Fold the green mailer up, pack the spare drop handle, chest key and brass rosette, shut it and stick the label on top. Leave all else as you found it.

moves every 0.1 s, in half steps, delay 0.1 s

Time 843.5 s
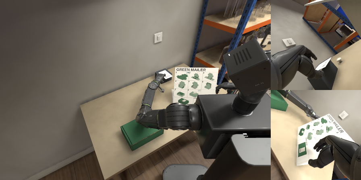C543 R627680419490599510427486567035t513515604i517563605m504563605r489564602l477566592e708619358 L543695488542564564464576446025t513488605i513437605m505463563r492466556l482467550e496679377

Lt500496500
Lt500498500i500502500
Lt501492499i501509499m500500498r500500498l500500499
Lt500498500i500501500m501500500r499500500
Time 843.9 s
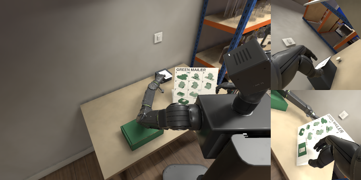C543 R627680419490599510427486567035t513515604i517563605m504563605r489564602l477566592e708619358 L543696488542565564464576446021t513484605i513439605m505463563r492466556l482467550e497680377

Lt500495499i500504499
L507502509t499502500i499496500m500500501r500500501
L521516529l501500500
L532524545
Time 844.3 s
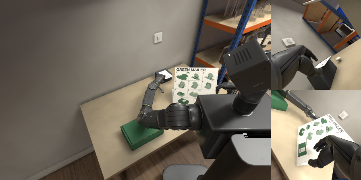C543 R627680419490599510427486567035t513515604i517563605m504563605r489564602l477566592e708619358 L543696489542564564464576446016t513481604i513442605m505463562r491466556l482467550e498680377

L536522550500502500500
L534514545
L530504539
L522498528t500499500
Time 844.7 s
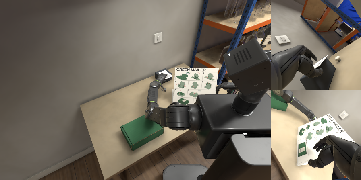C543 R627681419490599510427486567035t513515604i517563605m504563605r489564602l477566592e708619358 L549701498543564563464576447018t513483604i513439605m505463562r492466556l482467550e510680385

Lt501494500i501505500m500500499r500500499
L502496501t500498500i500501500m500500501r499500500
L496496494t500496500i500503500m500500501r499500500
L495496492t500497500i500503500m500500501r500500501
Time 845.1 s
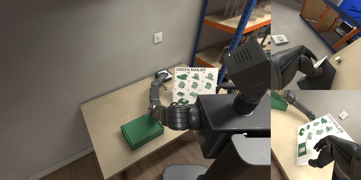C543 R627681419490599510427486567035t513515604i517563605m504563605r489564602l477566592e708619358 L551701501543565563464576447014t513479604i513442605m505464562r491466555l482467550e515677389

L495496492
L497496492t500497500i500503500
L497496492t500497500i500504500
L497496492t500497500
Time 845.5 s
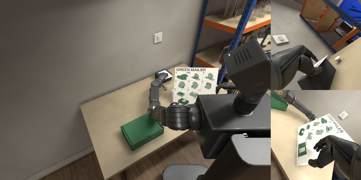C543 R627681419490599510427486567035t513515604i517563605m504563605r489564602l477566592e708619358 L551701500543565563464576447009t513476604i513445605m505464563r492466556l482467550e514678388

L497496492t500497500i500504500r500500499
L496494494t499497500i500504500
Lt499497500i500504500
Li500502500
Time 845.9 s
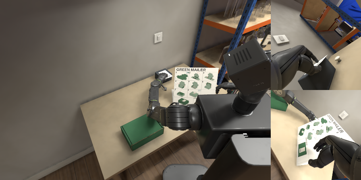C543 R627681419490599510427486567035t513515604i517563605m504563605r489564602l477566592e708619358 L550701499543565563464576447003t513472604i513449605m505464563r492466555l482467550e513679387

Lt501496499i501504499m500500499
Lt500499500i500501500
Lt500497500i500503500
L500496496t500498501i500502501
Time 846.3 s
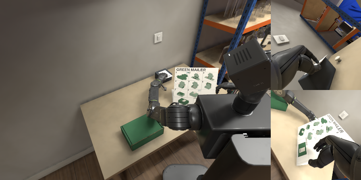C543 R627681419490599510427486567035t513515604i517563605m504563605r489564602l477566592e708619358 L550701499543565563464576447000t513470604i514452605m505464562r492466555l482467550e513679387

Lt500497500i500504500
Lt500496500i501505500
Lt500495500i500503500
Lt500499500
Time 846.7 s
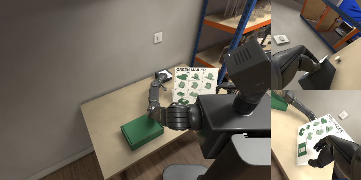C543 R627680419490599510427486567035t513515604i517563605m504563605r489564602l477566592e708619358 L550701499543565563464576447000t513467604i514454606m505464562r492466555l482467550e513679387

Lt500496498i501507497
Lt501492496i502512495m500500497r500500498l500500498
Lt501489495i502513494
Li502512495r500500497l501500498
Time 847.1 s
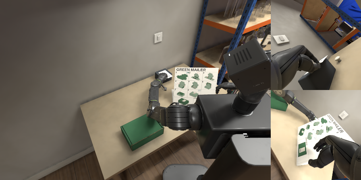C543 R627681419490599510427486567035t513515604i517563605m504563605r489564602l477566592e708619358 L550701499543564563464576447000t513466604i514455605m505463561r492466554l482467549e513679387

Lm500500497l501500498
Lt501491497r500500498
Lm500500497r500500498l500500498
Lm500500497r500500498l500500498
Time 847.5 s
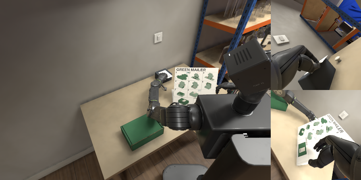C543 R627681419490599510427486567035t513515604i517563605m504563605r489564602l477566592e708619358 L550701499543564563464576447000t512465603i514456605m505463557r492466552l483467546e513679387

Li502512495r500500498
L498490499m500500498r500500498l500499498
L497478501
L494468504
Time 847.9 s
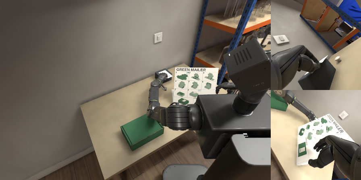C543 R627681419490599510427486567035t513515604i517563605m504563605r489564602l477566592e708619358 L550700499543565563464576447000t513465604i514456605m505463554r492467549l482467544e513679387

L493462506t501491497m500499499r500499499l500499499e484486509
L491458507e481482510
L491456507
L489454511
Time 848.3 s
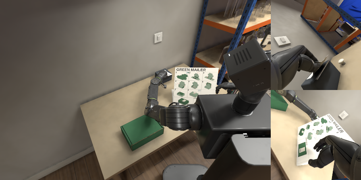C543 R627680419490599510427486567035t513515604i517563605m504563605r489564602l477566592e708619358 L550695501543565563464576447000t513465604i514456605m505462553r492466548l482466543e510676389

L490454515m500500499r499499499l500499500
L489452517
L489450517
L492442516
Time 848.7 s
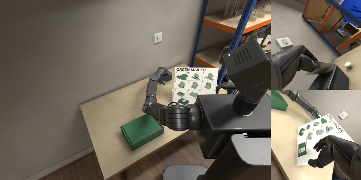C543 R627681419490599510427486567035t513515604i517563605m504563605r489564602l477566592e708619358 L548687504543565563464576447000t513465604i514456605m505462553r491465548l482465543e508672391

L493432512
L492422510
L493418508
L494434504e478464513
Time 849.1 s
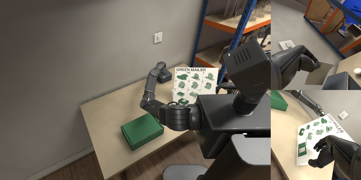C543 R627681419490599510427486567035t513515604i517563605m504563605r489564602l477566592e708619358 L546676507543565563464576447000t513465604i514456605m505462553r491465548l482465543e504667394

L497458501
hold
hold
hold
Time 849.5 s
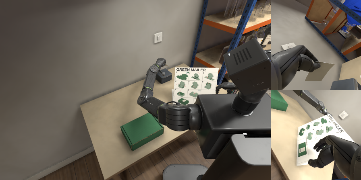C543 R627681419490599510427486567035t513515604i517563605m504563605r489564602l477566592e708619358 L546670507543565563464576447000t513465604i514456605m505462553r491465548l482465543e501662396

hold
B498502503
B491507513
B482514527
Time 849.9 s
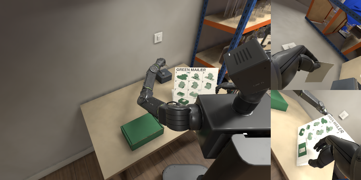C543 R626681419489599509427486567035t513515604i517563605m504563605r489564602l477566592e707619358 L545670507542565564464576446000t513465604i514456605m505462553r491465548l482465543e500662396

B473522541
B465528553
B457532563
B452535570
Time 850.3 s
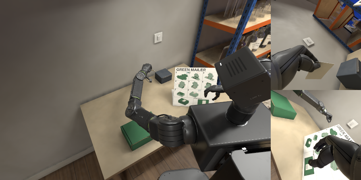C543 R602680412488599508419486556035t513515604i517563605m504563605r489564602l477566592e693619361 L509670488533565569471576442000t513465604i514456605m505462553r491465548l482465543e483662375

B450537574
B450537575
B451536573
B454534567
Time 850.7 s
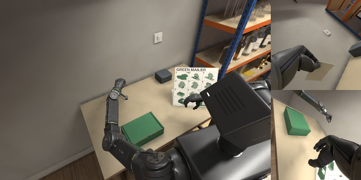C543 R565680392487599505408486537035t513515604i517563605m504563605r489564602l477566592e665619363 L457670446518565574485576437000t513465604i514456605m505462553r491465548l482465543e457662332

B460530559
B468525549
B477519536
Lt502491497r500499499 B486511521
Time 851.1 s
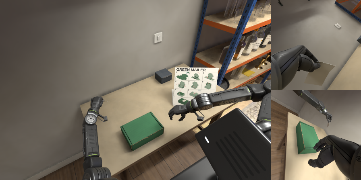C543 R540680372486599503403486522035t513515604i517563605m504563605r489564602l477566592e642619360 L425669407505564576495577436000t513465604i514456605m505462553r491465548l482465543e444662292

hold
hold
hold
hold
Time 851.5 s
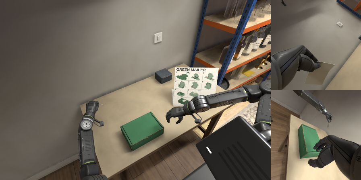C543 R537681370486599503403486520035t513515604i517563605m504563605r489564602l477566592e638619359 L422670403503565576497576435000t513465604i514456605m505462553r491464547l482465543e442662284

hold
hold
hold
hold
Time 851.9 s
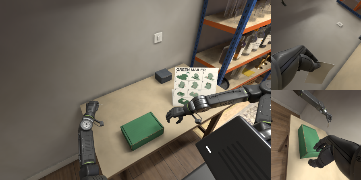C543 R537680369486599503403486519035t513515604i517563605m504563605r489564602l477566592e638619359 L422669402503565576497576436000t513465604i514456605m505462553r491464547l482465543e442662284

hold
hold
hold
R488502519500502496500r500497500l500497500 L543500482503508499500
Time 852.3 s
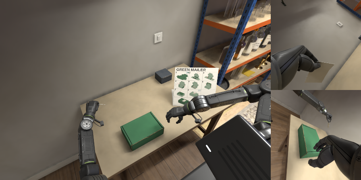C543 R537681370486599503403486520035t513515604i517563605m504563605r489564602l477566592e638619359 L422670402503565576497576435000t513465604i514456605m505462553r491464547l482465543e442662284

R476508540497506490500t500506499i500497499m500498499r500494500l500495500 L588504467505516498500
R466512555496508488500t500502500i500498500m500497500r500498500l500499500 L619508458507522498500
R462512560496508488500t500504500i500496500m500495500r500494500l500496500 L627508454508524497500
R462512560498508489500t500503500m500496500l500496500 L629508455510526497500
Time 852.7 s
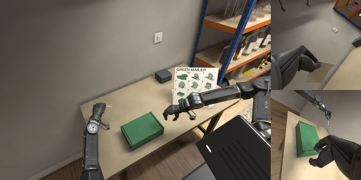C543 R533682377491600501403491523030t513518604i517561605m504561605r489560602l477563592e632617363 L436671398510562577492578438000t513465604i514456605m505462553r491464547l482465543e441666278

R464512561498510489500t500504500i500496500m500495500r500494500 L629508453508526497500e517542462
R464512559499510487500i500496500m500495500l500495500e428488530 L631508456508526497500e521540467
R464512559499510487500t500503500i500496500m500495500r500495500l500495500e427490528 L629508455508526497500e524538471
R464512561499508487500t500503500i500496500m500495500l500495500e426494525 L629508455508526497500e533544476
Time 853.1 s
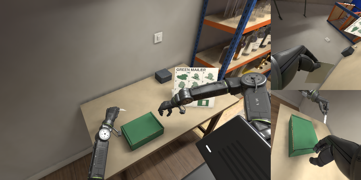C543 R527685387499600499404500528021t513522604i517556605m504555605r489554602l477557592e621615369 L459673390523559578484581444000t513465604i514456605m505462553r491464547l482465543e442672270

R464514561498508489500t500506500i500496500m500495500r500495500l500494500e427502523 L629508455508526497500e538546480
R464514561498508489500t500503500i500496500m500495500 L631508456510526497500e543546484
R465512557498508489500t500503500i500496500 L631508456510526497500e546544486
R477506538499506491500t500504500i500496500 L631508456508526497500
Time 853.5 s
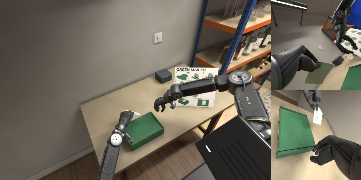C543 R521688398507600497406508532011t513526604i517552605m504549605r489549602l477551592e608614373 L481675382535554576478584450000t513465604i514456605m505462553r491464547l482465543e447678266

L623506457508524497500
R499498504t500502500i500499500 L587502469505518498500
Rt500507498i500496499m500498499 L545498483
Rt500501500i500499500m499500500
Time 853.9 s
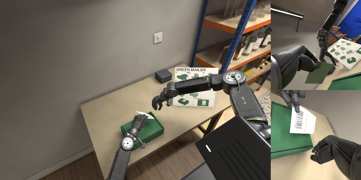C543 R519689402510599496407511534006t513530604i517548605m504548605r489549602l477550592e603615374 L500676376545551574473586457000t513465604i514456605m505462553r491464547l482465543e453684264

Rt500503500i500499500m500499500
Rt500506498i500497499m500499499
Rt500499500i500501500m500501500
Rt500497501
